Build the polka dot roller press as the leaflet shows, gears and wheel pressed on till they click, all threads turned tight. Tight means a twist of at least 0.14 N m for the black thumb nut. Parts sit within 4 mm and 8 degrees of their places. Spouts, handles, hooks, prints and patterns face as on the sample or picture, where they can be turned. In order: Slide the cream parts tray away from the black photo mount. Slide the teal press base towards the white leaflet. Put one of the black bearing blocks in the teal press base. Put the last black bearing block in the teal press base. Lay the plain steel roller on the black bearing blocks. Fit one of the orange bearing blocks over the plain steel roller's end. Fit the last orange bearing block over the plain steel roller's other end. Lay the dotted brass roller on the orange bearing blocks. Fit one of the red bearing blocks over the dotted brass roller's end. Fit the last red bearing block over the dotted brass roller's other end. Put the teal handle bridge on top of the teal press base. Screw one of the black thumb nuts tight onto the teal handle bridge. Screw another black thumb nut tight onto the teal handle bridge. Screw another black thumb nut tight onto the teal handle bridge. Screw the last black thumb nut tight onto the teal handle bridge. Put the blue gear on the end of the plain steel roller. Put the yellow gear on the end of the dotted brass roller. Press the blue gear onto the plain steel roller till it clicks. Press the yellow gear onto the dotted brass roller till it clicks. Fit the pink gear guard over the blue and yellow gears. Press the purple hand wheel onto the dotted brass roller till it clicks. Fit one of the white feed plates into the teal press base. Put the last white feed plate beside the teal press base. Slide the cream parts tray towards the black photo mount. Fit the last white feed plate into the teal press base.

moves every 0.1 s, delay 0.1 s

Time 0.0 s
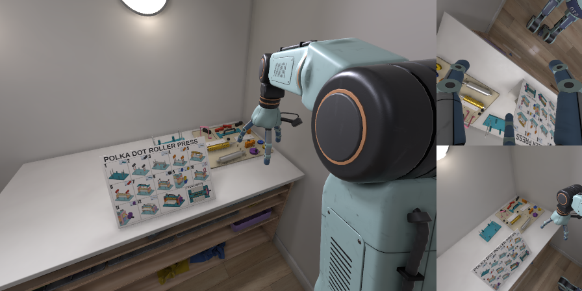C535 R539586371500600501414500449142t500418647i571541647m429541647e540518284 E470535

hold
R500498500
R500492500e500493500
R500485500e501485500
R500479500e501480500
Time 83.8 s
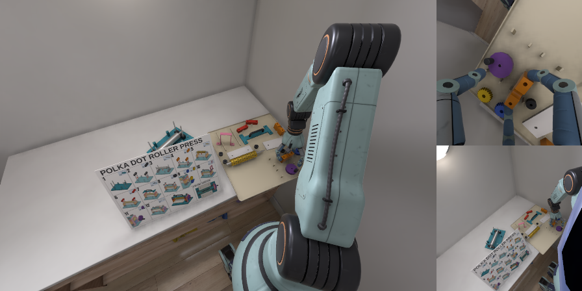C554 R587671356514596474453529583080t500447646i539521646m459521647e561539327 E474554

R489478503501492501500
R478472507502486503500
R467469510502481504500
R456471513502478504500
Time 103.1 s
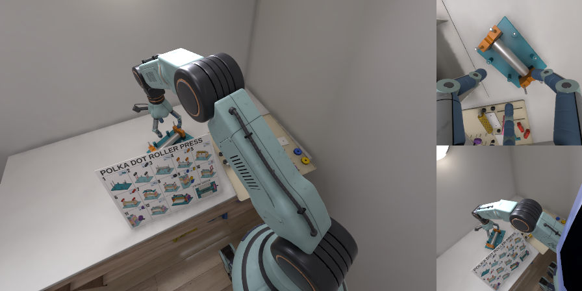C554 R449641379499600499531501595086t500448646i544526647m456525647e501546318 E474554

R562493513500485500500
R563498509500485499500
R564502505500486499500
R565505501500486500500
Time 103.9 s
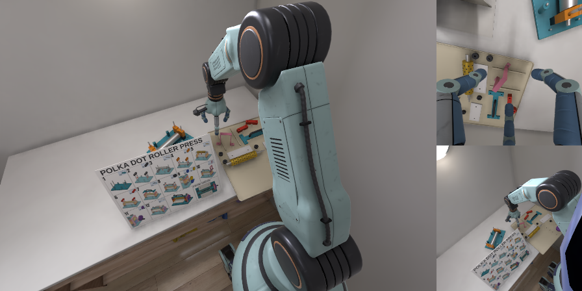C554 R508646380500600500484500599086t500448647i544526647m456525647e527529315 E474554

R554524478500486500500
R547529472500487500500
R539531468500488499500
R528530468500490499500
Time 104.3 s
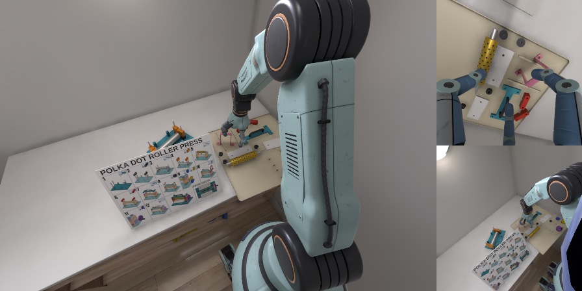C554 R526657370499600500467500594086t500448647i544526647m456525647e535527315 E474554

R519528471500492499500
R511520480
R505511489500498500500
R502505495
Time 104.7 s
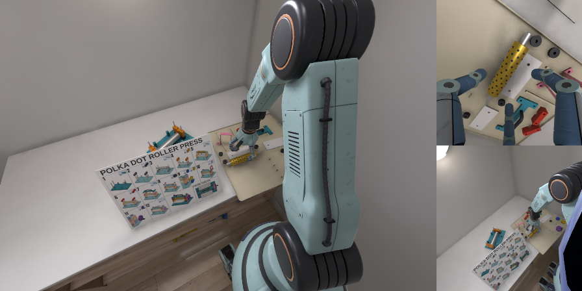C554 R532666361500600501459499591086t500448647i544526647m456525647e536528316 E474554

hold
hold
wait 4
R499505500t500512500i490494500m510494500
R498510501499500499500
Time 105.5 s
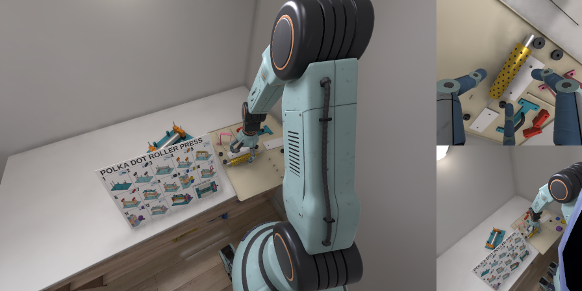C554 R532666360500600501459499591086t500449647i544526647m456525647e536529317 E474554

R498513501t500502500i497498500m503499500
R499514500t500508498i489493497m511494497
R500512500t500504500i495497499m506497499
R500511500t500512498i487493497m514492496
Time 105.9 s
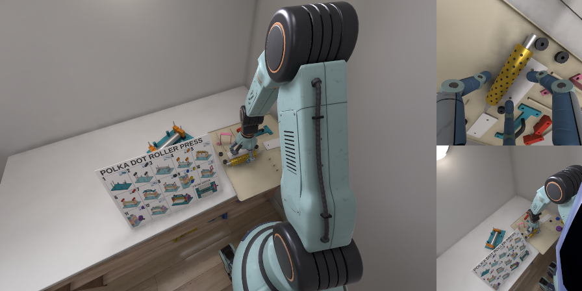C554 R531673360501600499459501591057t500462646i531518645m469518646e535533321 E474554

R500510500t500499501i503502501m497502501
R500510500
R500507501
R500505500
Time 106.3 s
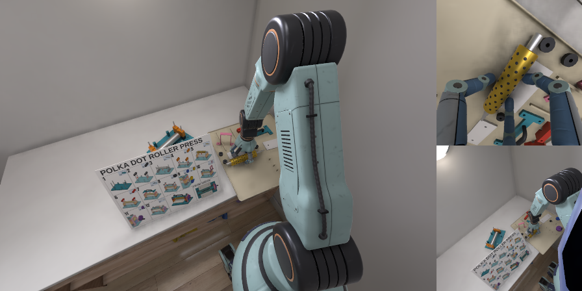C554 R531677360501600500459501591060t500461647i533519646m467519646e535535324 E474554

hold
hold
Rm499500500
hold
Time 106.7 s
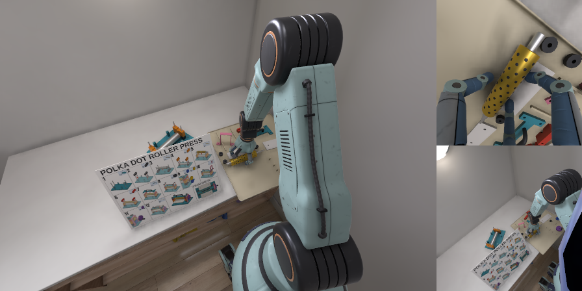C554 R531677360501600500459501591062t500461647i534520646m467520646e535536324 E474554

hold
Rm499500500
Ri501500501
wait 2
Rt500510501i497498500m507496501
Ri493496501
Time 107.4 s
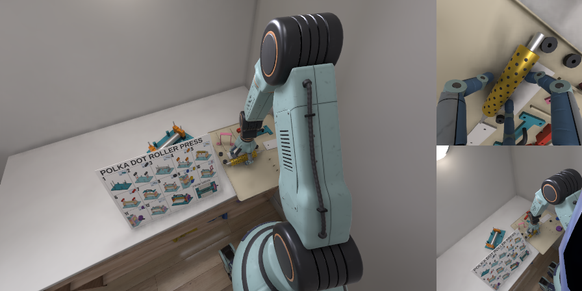C554 R531677360500600500459500591056t500466647i533519647m469518647e535536324 E474554

Rt500511500m507496501
R500501500t500508499m508496500
Rt500513497m509495499
Rt500516495
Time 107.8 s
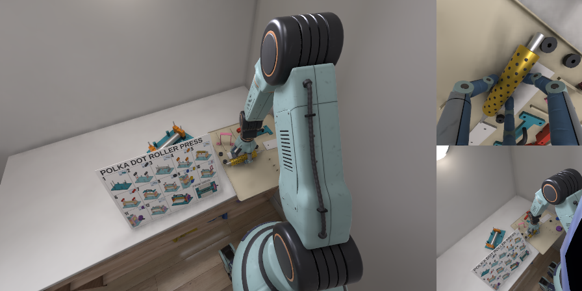C554 R531677360500600500459500591047t500471648i529518648m474516648e535535324 E474554

Rt500518494m505496499
Rt500519492i498497499
Rt500519492m504494499
Rt500519492i499496500m503494499
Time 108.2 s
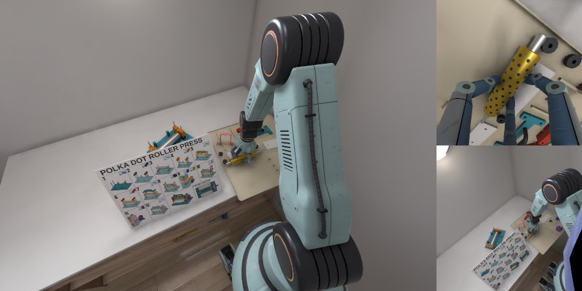C554 R532677360501600500459501591045t500474647i529519648m474518648e535535324 E474554

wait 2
R499501502
R499500502t500501500
R499497502t500502499
R499494502t500503499
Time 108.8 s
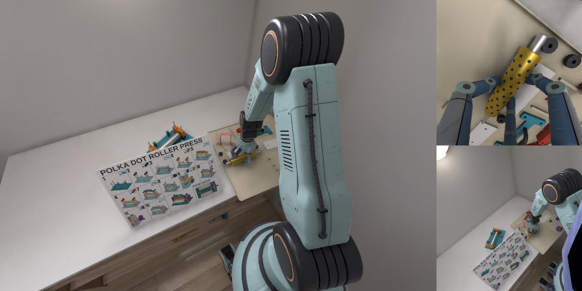C554 R532677360501600500459501591046t500473648i529519648m474518648e535535324 E474554

R500492501t500508497i497497500m503495499
R500492500t500511496i496497500
R500494500t500514494i495496500
hold
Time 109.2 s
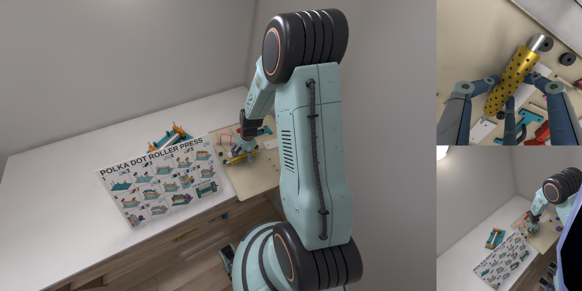C554 R531674360501600500459500591046t500473647i528519649m474518649e535533322 E474554

hold
hold
hold
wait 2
R500495501
